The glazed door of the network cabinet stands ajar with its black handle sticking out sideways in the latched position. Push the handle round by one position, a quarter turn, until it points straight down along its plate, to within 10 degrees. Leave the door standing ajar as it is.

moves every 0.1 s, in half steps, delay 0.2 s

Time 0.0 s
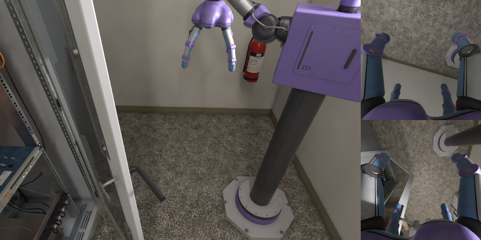C539 R527576437500600500562500421195t500390679i609500679m500609679r391500679 L632674278500600500410500544196t500610679i610500679m500390679r390500679

hold
Rt500509504i495500502m500495502r505500502
Rt500544512i477502509m500477509r523501509
Rt500583508i450504512m499450512r550502512
Rt500607487i440505509m499440509r560503509
Rt500590472i445503502m499445502r555503502
Rt500550475i468502499m500468499r532502499
Ri491501500m500492500r509501500
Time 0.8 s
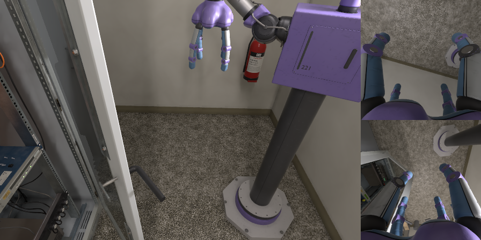C539 R527576437500600500562500421073t500474688i567504691m499567691r433502691 L632674278500600500410500544196t500610679i610500679m500390679r390500679

Rt500506496i499500499m500499499r501500499
Rt500496504i494498490m500494490r506498490
Rt500485511i490496469m501490469r510497469
Rt500480513i498495449m501498449r502497449
Rt500481511i506497455m501501457r494498455
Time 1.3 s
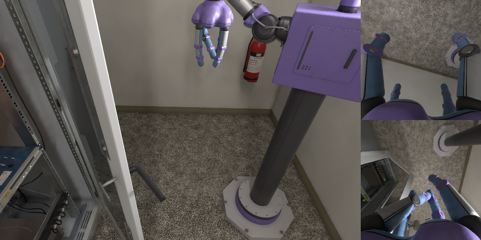C539 R527576437500600500562500421000t500523664i535505688m499535688r465503688 L632674278500600500410500544196t500610679i610500679m500390679r390500679

Rt500489506m500504474
Rt500495502i505500494m500505490r495500494
Ri503500497m500504495r497500497
hold
R497504489497500497500
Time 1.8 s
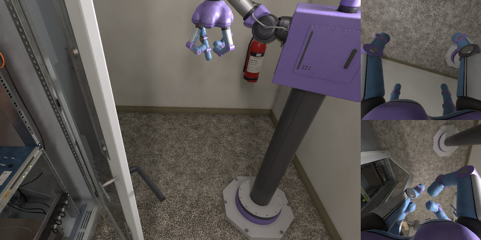C539 R527576437500600500562500421011t500501678i533500634m500532635r467500634 L632674278500600500410500544196t500610679i610500679m500390679r390500679

R491508469491502494500
R485514445482502489500
R480518423475504484500
R477524410470504480500
R475526401468506480500
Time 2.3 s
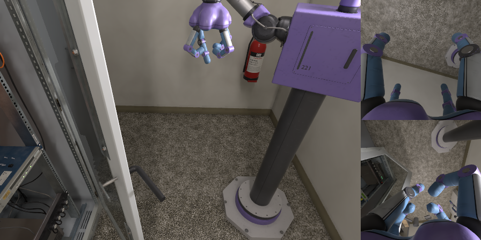C539 R526578431504600494561492421014t500500679i534500632m500534632r466500632 L632674278500600500410500545196t500610679i610500679m500390679r390500679

R477528402466506479500
R476528404466506479500
R476530406464508479500
R477532410463508481500
R477536416463508481500
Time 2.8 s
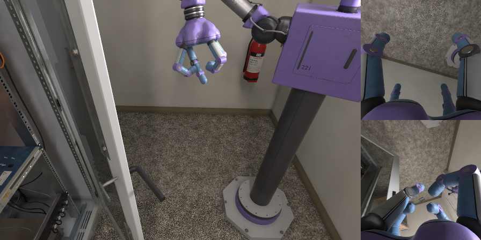C539 R520584406522592467553461425014t500500679i534500632m500534632r466500632 L632674278500600500410500544196t500610679i610500679m500390679r390500679

R476540420463510483500
R477546424463512483500
R480548431463512483500
R482550438464514485500
R486552447464516487500
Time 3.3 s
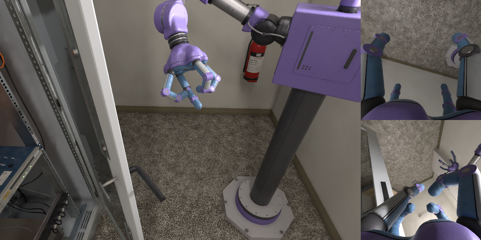C539 R515594383533573439538431438014t500500679i534500632m500534632r466500632 L632674278500600500410500545196t500610679i610500679m500390679r390500679

R490550458467516490500
R493546469471516491500
R496540474473518491500
R501538480473520491500
R504536484473524491500
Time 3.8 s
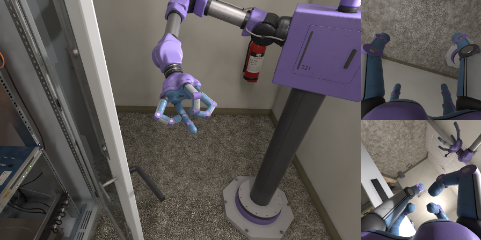C539 R511606370531548418522412457014t500500679i534500632m500534632r466500632 L632674278500600500410500545196t500610679i610500679m500390679r390500679

R505532487473528491500
R507522489473530491500
R506510491478530490500
R506500493482528489500
R499492494488528491500
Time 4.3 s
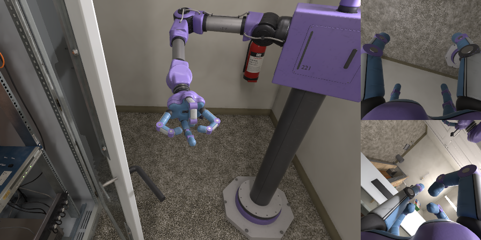C539 R511613366514525404507403476014t500500679i534500632m500534632r466500632 L632674278500600500410500545196t500610679i610500679m500390679r390500679

R496490491492526492500
R493486486494524490500
R489480479495526486500
R484474473496528481500
R486472466501524478500
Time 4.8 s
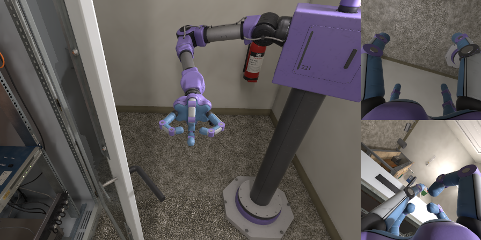C539 R510611364492514401495401487014t500500679i534500632m500534632r466500632 L632674278500600500410500544196t500610679i610500679m500390679r390500679

R480472462503520480500
R475476457505516481500
R475480451505512481500
R479482443507510479500
R480484438509510480500
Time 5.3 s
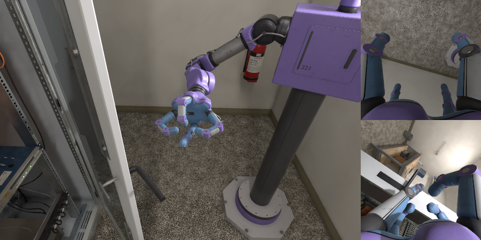C539 R504604356476517405476404488014t500500679i534500632m500534632r466500632 L632674278500600500410500544196t500610679i610500679m500390679r390500679

R486486431512508482500
R490490430512506484500
R494492441512506486500
R496494458509506490500
R499496479
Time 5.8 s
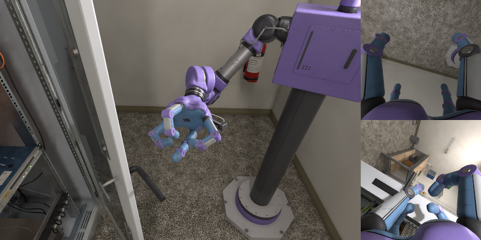C539 R500601339474530408459410482014t500500679i534500632m500534632r466500632 L632674278500600500410500544196t500610679i610500679m500390679r390500679

R499500494
hold
hold
R490502489506506501500
R479502478510514502500
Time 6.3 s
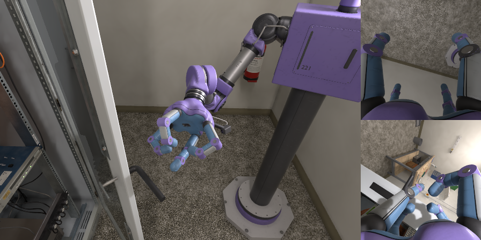C539 R499600333473535410455413480014t500500679i534500632m500534632r466500632 L632674278500600500410500545196t500610679i610500679m500390679r390500679

R467504465515524506500
R461508464519530507500
R463512464520532509500
R470520472520534511500
R480526481518534512500
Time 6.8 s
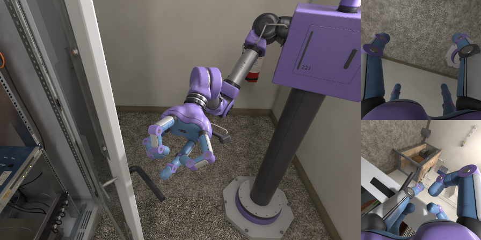C539 R493602327460542419454414478014t500500679i534500632m500534632r466500632 L632674278500600500410500545196t500610679i610500679m500390679r390500679

R489530487518532512500
R496532491516528512500
R501534494513524513500
R502538499511522513500
R502548500509520513500
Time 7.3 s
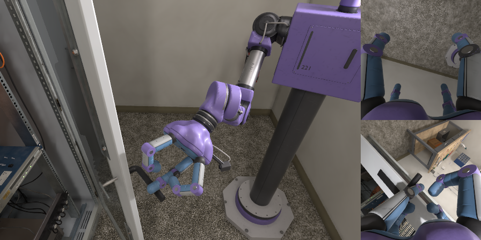C539 R487609323436549440456413476014t500500679i534500632m500534632r466500632 L632674278500600500410500544196t500610679i610500679m500390679r390500679

R497556503508518516500t500494503
R494558507508514518500t500493504
R490556514508508518500
R487556519506502518500t500493504
R482552524506496516500
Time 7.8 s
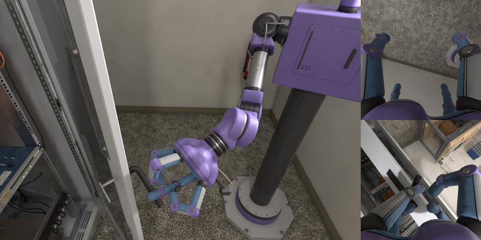C539 R486619324422543455464410475011t500503677i534500632m500534632r466500632 L632674278500600500410500544196t500610679i610500679m500390679r390500679

R478548530507490514500
R473542535509488513500
R473538535510488511500
R474530533508488510500
R474522533506490508500t500495502
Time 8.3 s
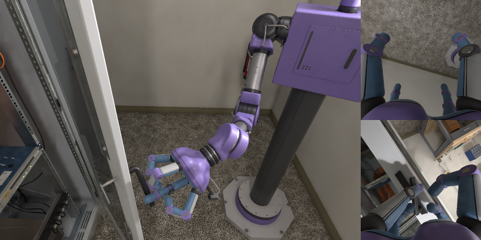C539 R482631330418535454478408468014t500500679i534500632m500534632r466500632 L632674278500600500410500544196t500610679i610500679m500390679r390500679

R476514529505494505500
R480510522503496505500
R486508517
R488506514501498502500
hold
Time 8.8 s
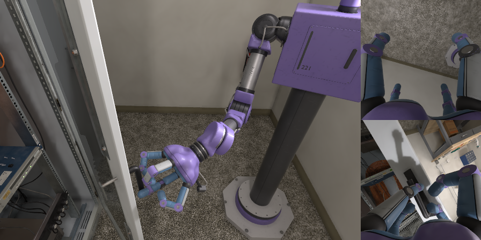C539 R477635336420533450486408462016t500498679i534500632m500534632r466500632 L632674278500600500410500545196t500610679i610500679m500390679r390500679

R497502505
Rt500498501
Rt500499501
R498500501
R503500495500500500500t500499501
R510500486499498498500t500500501
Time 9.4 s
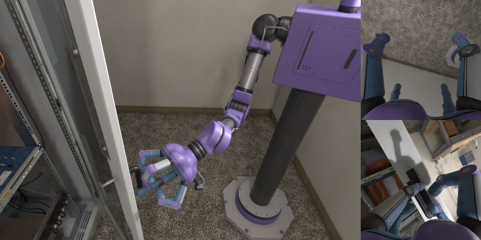C539 R476636338420532449487408462016t500498679i534500632m500534632r466500632 L632674278500600500410500544196t500610679i610500679m500390679r390500679

R519500482497496497500
R527500484497496497500t500502498
R536502496499496498500t500502498 L500500500
R543502508499496498500
R554504523499496498500
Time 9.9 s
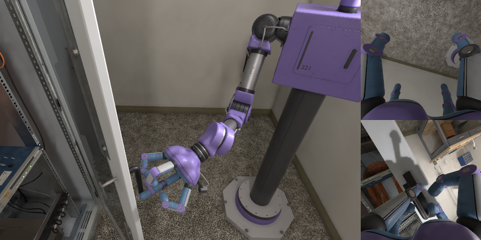C539 R479636335421533448486408463015t500499680i534500632m500534632r466500632 L632674278500600500410500545196t500610679i610500679m500390679r390500679

R559508535499496496500 L500500500
R561508546499496496500
R558508551499496498500
R549506545499498498500
R533504535
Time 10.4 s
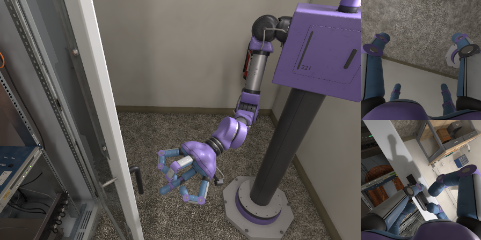C539 R493637341424535444485408463015t500500678i534500632m500534632r466500632 L632674278500600500410500544196t500610679i610500679m500390679r390500679

R516502518
hold
R500502500
hold
hold
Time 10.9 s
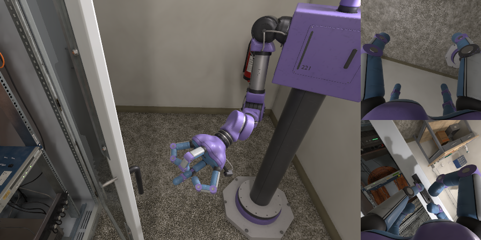C539 R501638349425535443484408464015t500500678i534500632m500534632r466500632 L632674278500600500410500544196t500610679i610500679m500390679r390500679

hold
hold
hold
hold
hold
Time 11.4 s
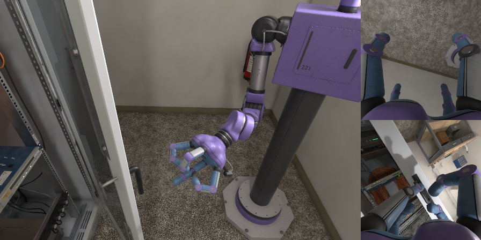C539 R501638349425535443484408464015t500500678i534500632m500534632r466500632 L632674278500600500410500544196t500610679i610500679m500390679r390500679

hold
hold
hold
hold
hold
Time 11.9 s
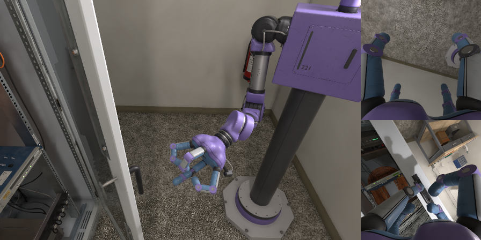C539 R501638349425535443484408464015t500500678i534500632m500534632r466500632 L632674278500600500410500544196t500610679i610500679m500390679r390500679

done
